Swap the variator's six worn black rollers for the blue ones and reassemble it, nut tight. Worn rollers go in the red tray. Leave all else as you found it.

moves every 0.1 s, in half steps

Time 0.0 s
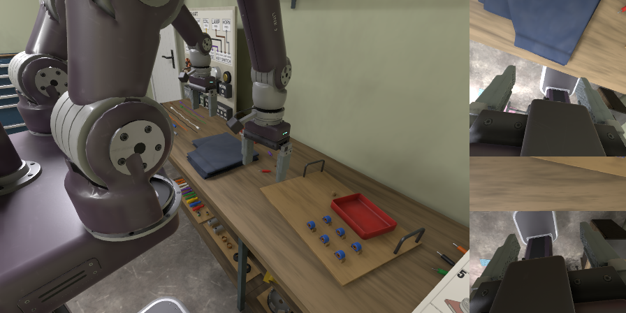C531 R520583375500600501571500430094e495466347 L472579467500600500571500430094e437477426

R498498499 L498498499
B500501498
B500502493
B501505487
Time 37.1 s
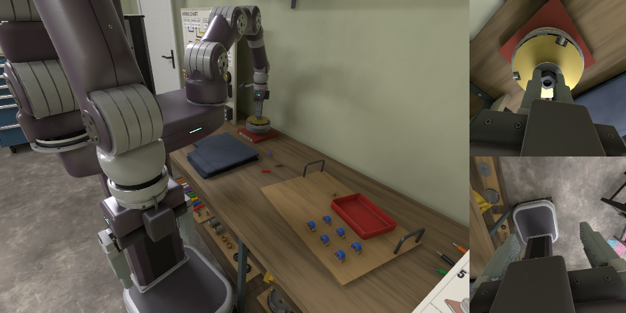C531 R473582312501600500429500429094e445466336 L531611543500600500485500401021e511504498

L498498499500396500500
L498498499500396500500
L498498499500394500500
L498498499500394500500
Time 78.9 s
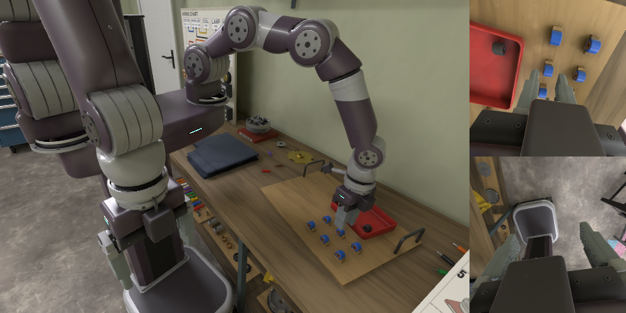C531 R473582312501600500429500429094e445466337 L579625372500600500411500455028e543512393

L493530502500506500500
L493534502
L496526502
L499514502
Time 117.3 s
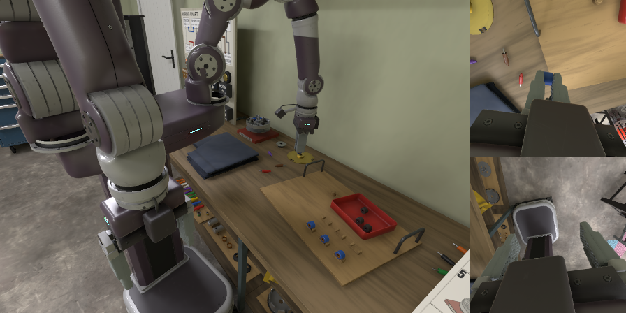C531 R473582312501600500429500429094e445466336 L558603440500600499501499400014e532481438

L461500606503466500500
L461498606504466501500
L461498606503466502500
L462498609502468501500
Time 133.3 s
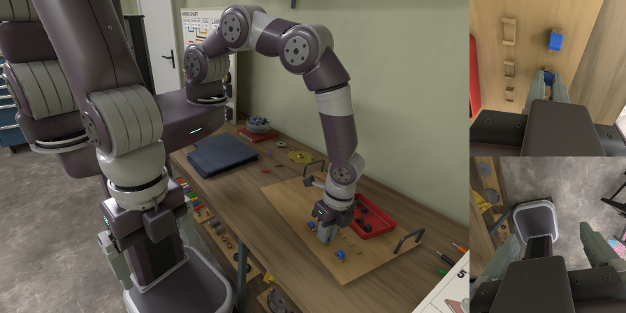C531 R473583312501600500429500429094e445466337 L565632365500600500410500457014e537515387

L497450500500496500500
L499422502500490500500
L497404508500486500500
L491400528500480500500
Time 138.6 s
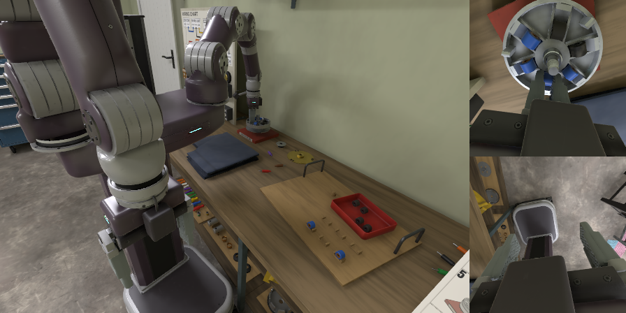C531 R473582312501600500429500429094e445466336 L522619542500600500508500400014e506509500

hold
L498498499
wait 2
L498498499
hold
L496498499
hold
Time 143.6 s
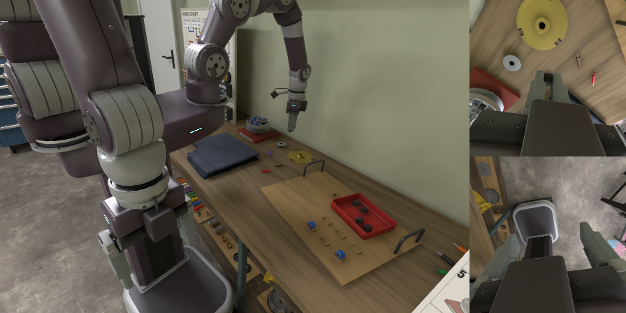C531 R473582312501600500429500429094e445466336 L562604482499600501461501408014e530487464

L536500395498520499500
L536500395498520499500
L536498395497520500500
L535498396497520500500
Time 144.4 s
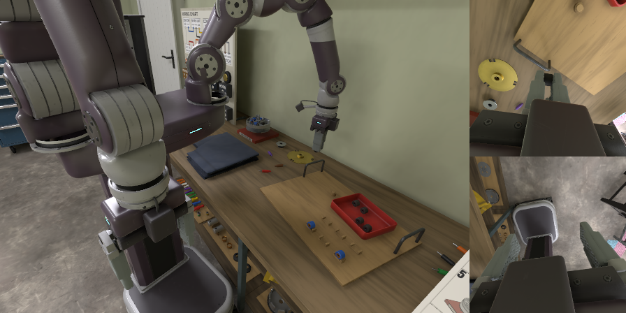C531 R473582312501600500429500429094e445466336 L576604441500600501438501422014e540487437

L535500396497520500500
L536498395497520500500
L536498395498520499500
L536500395498520499500
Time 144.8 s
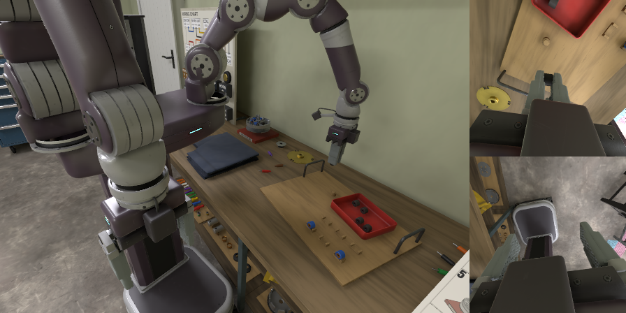C531 R473582312501600500429500429094e445466336 L584604420499600501427500432014e543490424

L537502396498520499500
L535514399498522499500
L533532405498524499500
L527556423498526499500
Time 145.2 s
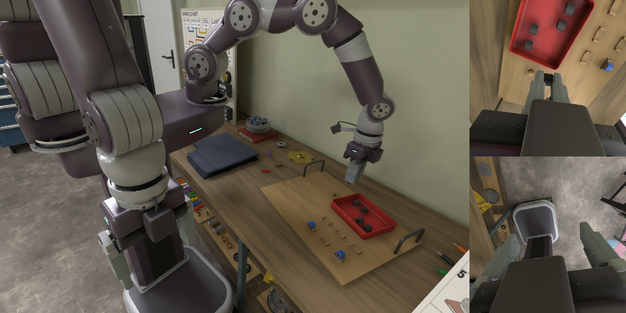C531 R473582312501600500429500429094e445466337 L592608397499600501416500446014e546498411

L518576449498524499500
L507578473497520498500
L501562488497514498500
L498536496498508499500
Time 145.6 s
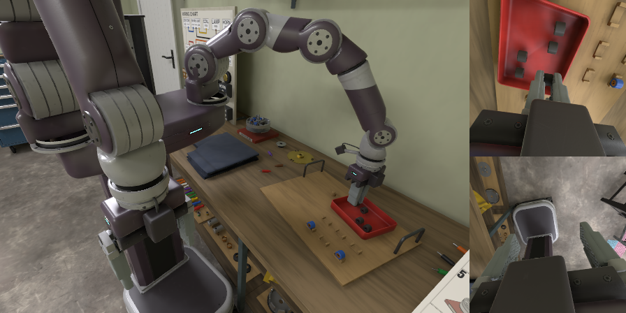C531 R473582312501600500429500429094e445466337 L594623391499600500410499457014e550512407

L497514500
hold
L497500500
hold
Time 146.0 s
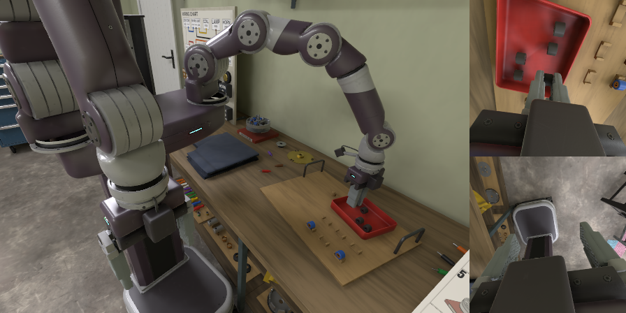C531 R473582312501600500429500429094e445466337 L594624391499600500409499458014e550514406

hold
L501516498
L501534498
L500540497
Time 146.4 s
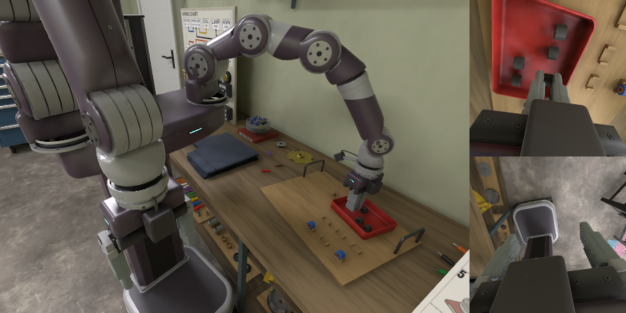C531 R473582312501600500429500429094e445466337 L594629391499600500409499458014e551518406

L498532499500500497500
L498518499
L497504500
hold
hold
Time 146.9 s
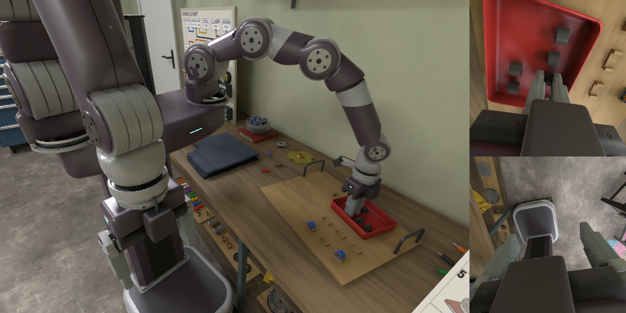C531 R473582312501600500429500429094e445466337 L594633391500600500409500458014e551522406

hold
hold
L499498502500500500514
hold
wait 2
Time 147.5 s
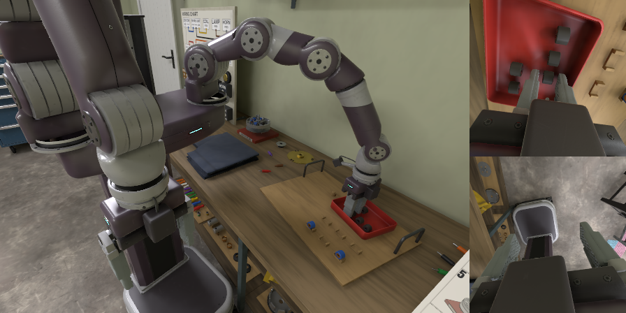C531 R473582312501600500429500429094e445466337 L594633391500600500409500458028e552522406

L498486499
L498468499
L484454495
L461452489
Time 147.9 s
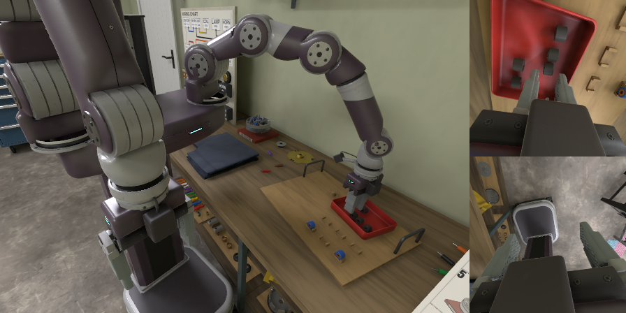C531 R473582312501600500429500429094e445466337 L593627391500600500409500458028e551517406

L437462478
L420480470
L409494468
L406498465
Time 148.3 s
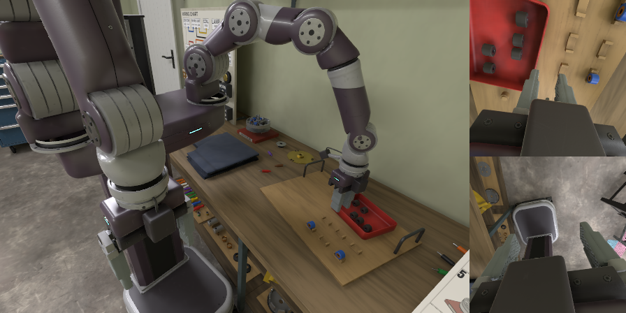C531 R473582312501600500429500430094e445466336 L578623385500600500409500458028e544507401

L409500468
L414502471
L432506477
L456512485
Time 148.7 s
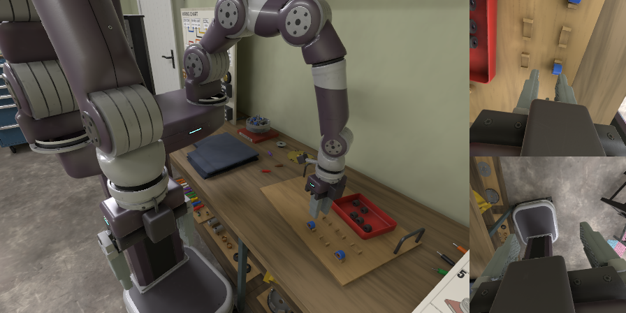C531 R473582312501600500429500429094e445466336 L562623379500600500409501458028e537503395

L476514492
hold
L497502500
hold
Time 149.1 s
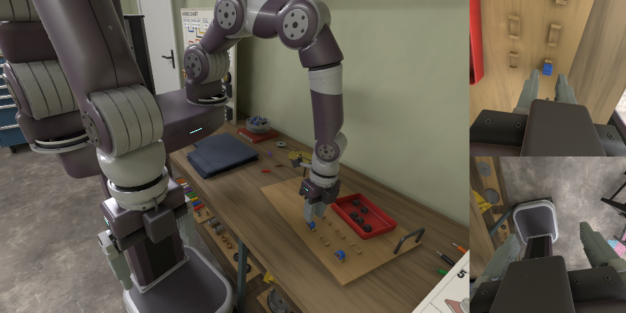C531 R473583311501600500429500429094e445466336 L559625378500600500409500458028e536504393

hold
hold
L499514502
L500528500
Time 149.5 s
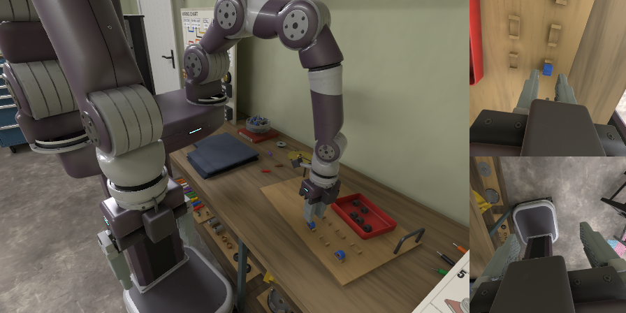C531 R473582312501600500429500429094e445466337 L559627378500600500409500458028e536505393

L500532500
L499526502
L497514500
hold
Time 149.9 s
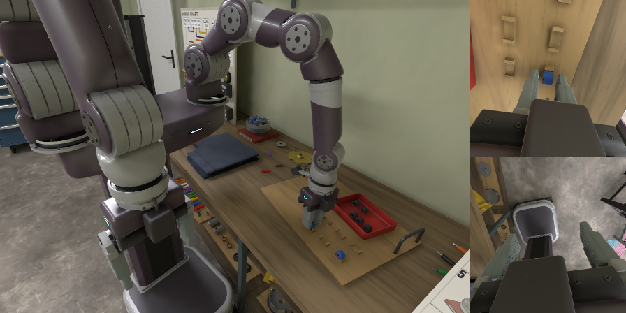C531 R473583312501600500429500429094e445466337 L559632378500600500409500458028e538510392

L497498500
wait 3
L499498502
hold
hold
L499498502500500500472
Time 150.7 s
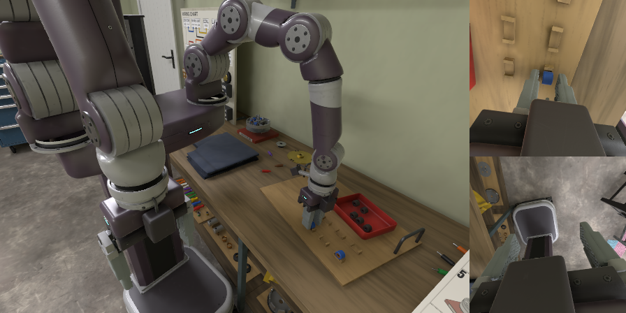C531 R473582312501600500429500429094e445466337 L559632378500600500409500458028e538510392

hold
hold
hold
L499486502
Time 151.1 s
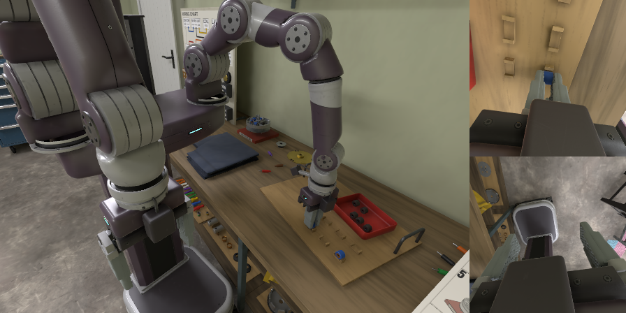C531 R473582312501600500429500429094e445466337 L559632378500600500409500458014e538510392

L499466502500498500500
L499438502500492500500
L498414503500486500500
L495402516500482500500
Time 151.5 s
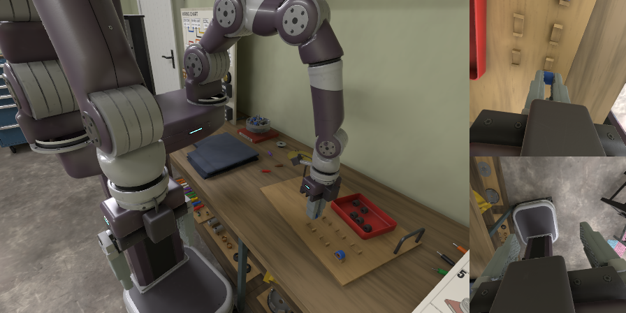C531 R473583312501600500429500429094e445466336 L559621378500600500412500453014e535500394

L494402538502478501500
L490420564502476501500
L488448590502474501500
L486474606502476501500
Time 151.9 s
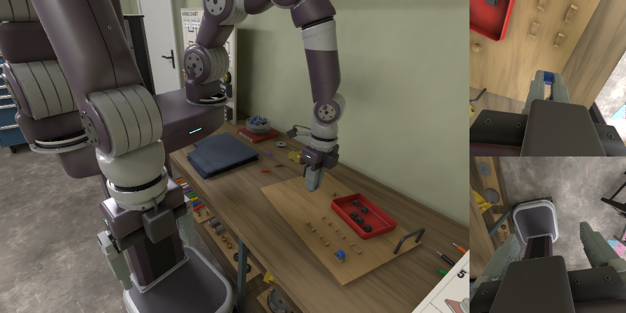C531 R473582312501600500429500429094e445466336 L557605390500600499421500439014e530485405

L484490612502478501500
L484496612502480501500
L484498612503480500500
L484498612503480500500
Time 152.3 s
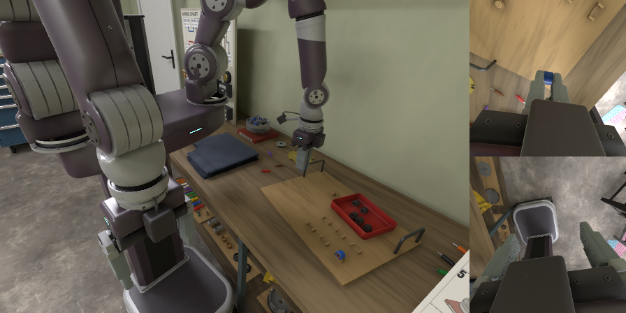C531 R473582312501600500429500429094e445466336 L555603414500600499431499428014e531481420

L481500613503480500500
L483498614502480501500
L484498615503482500500
L483498614503480500500
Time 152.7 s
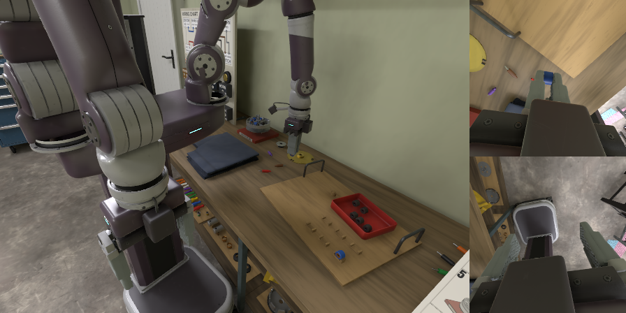C531 R473582312501600500429500429094e445466336 L552603437500600499442499419014e530480436

L484498612503480500500
L484498612502480501500
L483498614502480501500
L483500614503480500500
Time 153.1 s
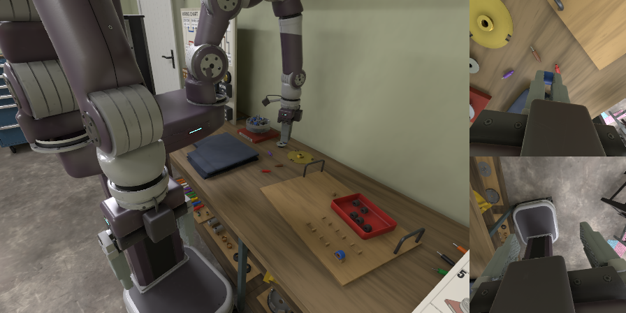C531 R473582312501600500429500429094e445466336 L550603460500600499454499411014e527480451

L483500614504480501500
L483498614504480501500
L484498615503480500500
L484498612502480501500
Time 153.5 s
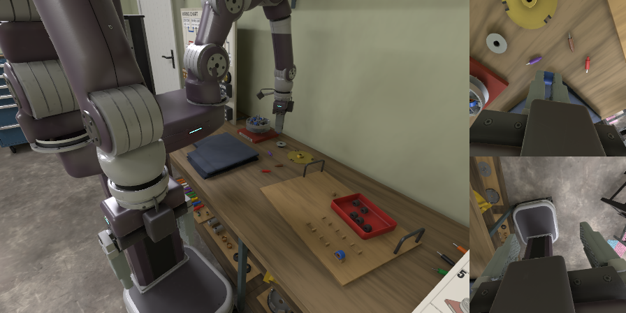C531 R473582312501600500429500429094e445466336 L547603481500600499465499406014e523483466

L484498612502480501500
L484498612503480500500
L483498614503482500500
L483498614502482501500
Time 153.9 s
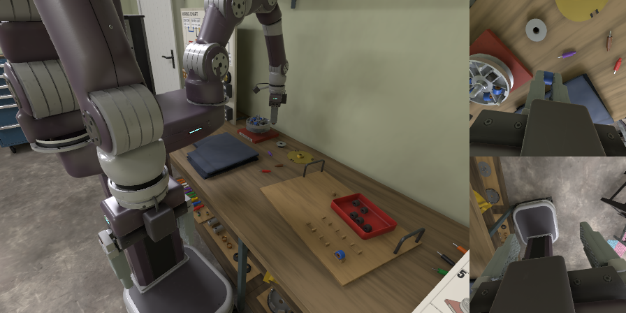C531 R473582312501600500429500429094e445466336 L544603507500600499481499402014e519488478

L484498612502480501500
L484500612503480500500
L485500614503480500500
L486510606503480500500
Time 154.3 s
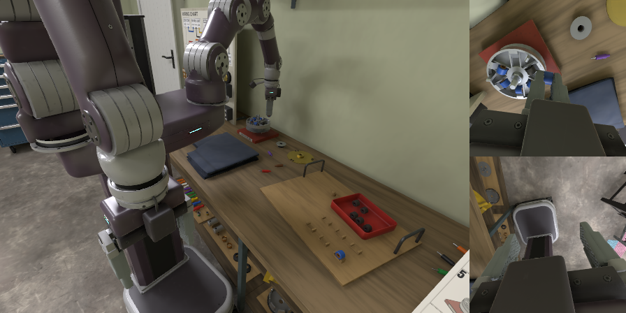C531 R473582312501600500429500429094e445466336 L542603527500600499493499400014e516496489

L486532589503478500500
L489546562503480500500
L496548529503488500500
L498534509503494500500
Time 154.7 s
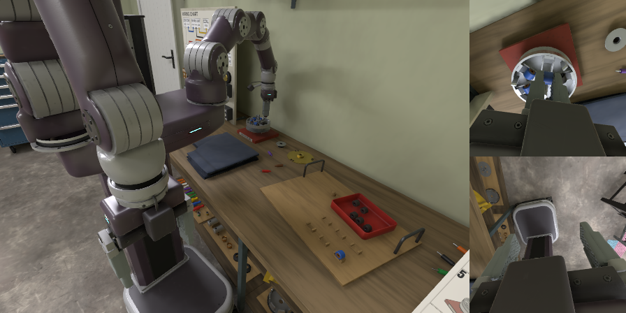C531 R473582312501600500429500429094e445466336 L540612544500600499507499400014e515509497

L498516499
hold
hold
hold
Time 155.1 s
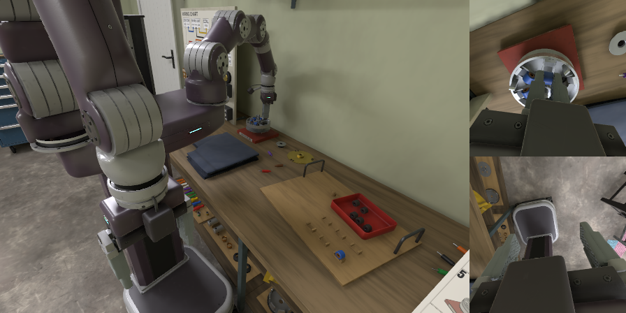C531 R473582312501600500429500429094e445466336 L539614544500600500508500400014e515511497

L498512499
L500524497
L500526497
L498520499
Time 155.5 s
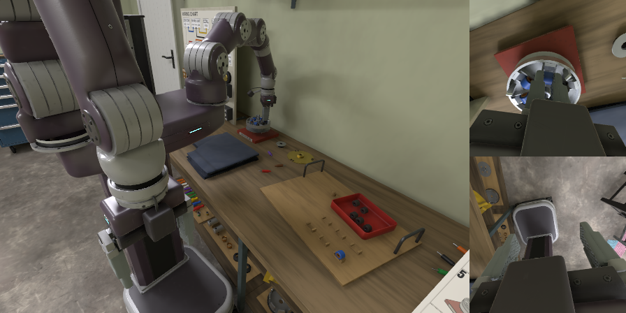C531 R473582312501600500429500429094e445466336 L540618544500600500508500400014e516514498

L498510499
hold
hold
hold
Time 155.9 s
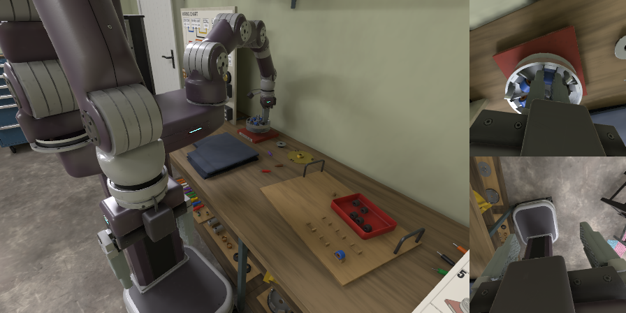C531 R473582312501600500429500429094e445466336 L540619544500600500508500400014e516515498

L498500499500500500510
L498500499500500500508
hold
hold
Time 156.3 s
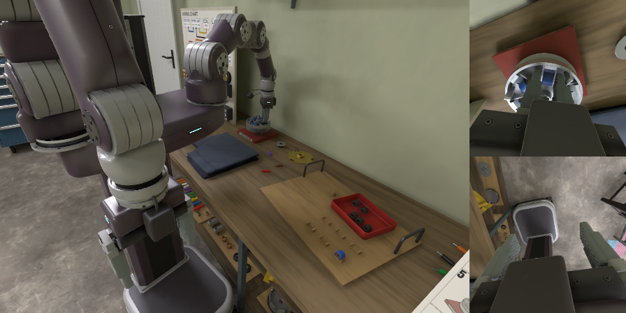C531 R473582312501600500429500429094e445466336 L540620544500600500508500400022e516515498

L498494499
L500482497500502500500
L500470497500506500500
L498468499500516500500
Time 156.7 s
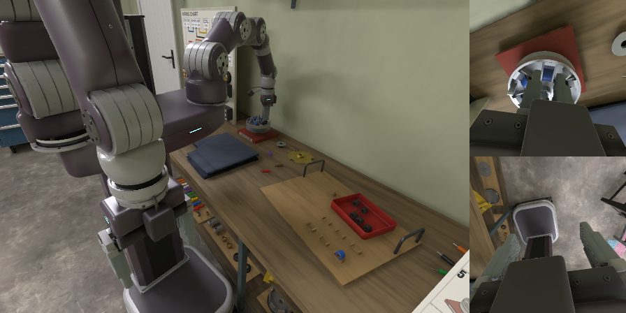C531 R473582312501600500429500429094e445466336 L540616544500600500505500400022e516513498

L498478496500528500500
L496484495500534500500
L494488491500536500500
L492492487500538500500
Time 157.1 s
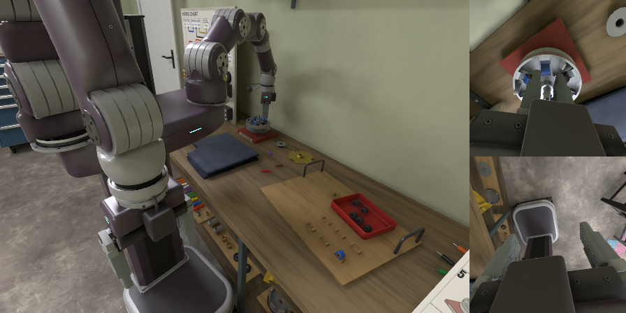C531 R473582312501600500429500429094e445466336 L539613543500600500481500402022e515509497

L492494484500538500500
L493496482500536500500
L493498482500536500500
L493500480500538500500
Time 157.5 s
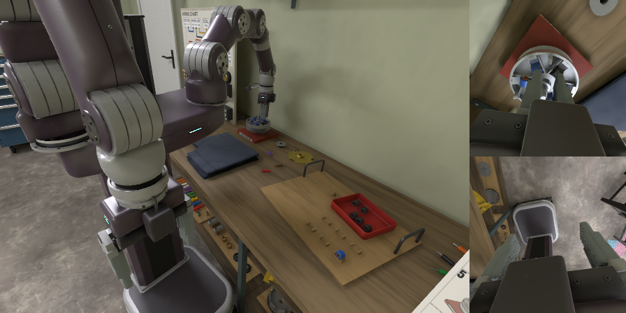C531 R473582312501600500429500429094e445466336 L537613539500600500455500411022e515506495

L491498481500538500500
L490500483499536502500
L492502487500536500500
L496508489500536500500
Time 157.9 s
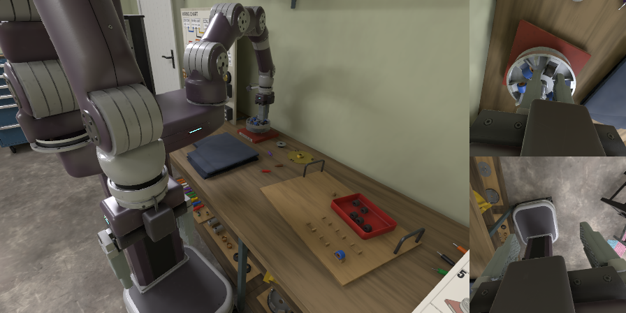C531 R473582312501600500429500429094e445466336 L536613536500600500435500424022e514505494

L498510493500536500500
L498510496500532500500
L497512498500526500500
L498518499500514500500
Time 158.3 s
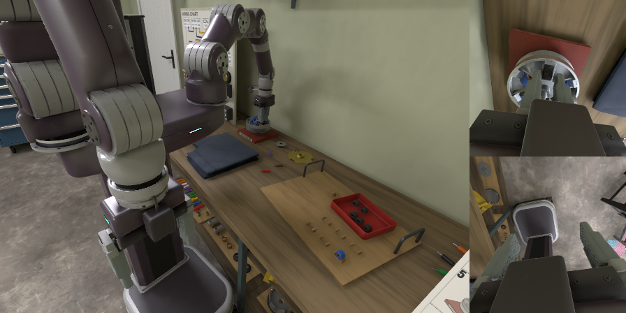C531 R473582312501600500429500429094e445466336 L536616536500600500419500441022e514506495

L498524499
L500516497
hold
L498498499
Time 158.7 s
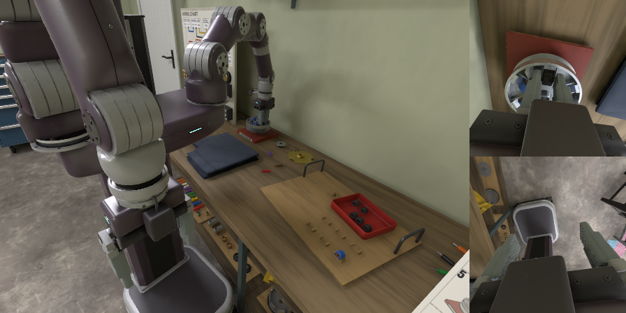C531 R473582312501600500429500429094e445466336 L536619536500600500418500443022e515509495

L498498499
hold
hold
L498498499500500500478
hold
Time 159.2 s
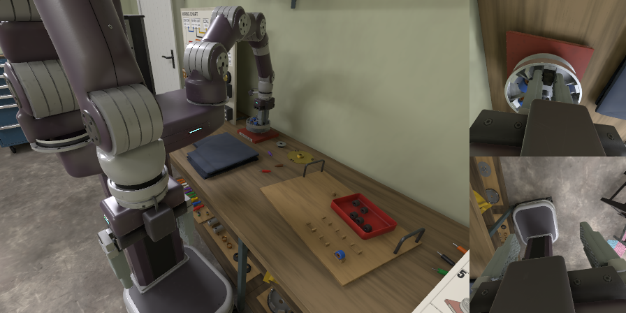C531 R473582312501600500429500429094e445466336 L536619536500600500418500443014e515509495

hold
hold
L498488499
L500470500
L500452497
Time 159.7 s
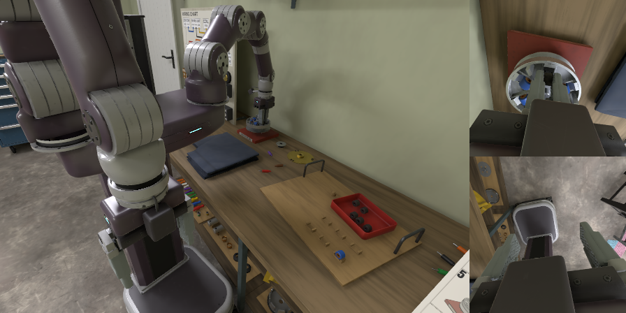C531 R473582312501600500429500429094e445466336 L536617536500600501418500443014e515507495

L500438493498502499500
L509438474
L523450442500502500500
L533468415499504502500
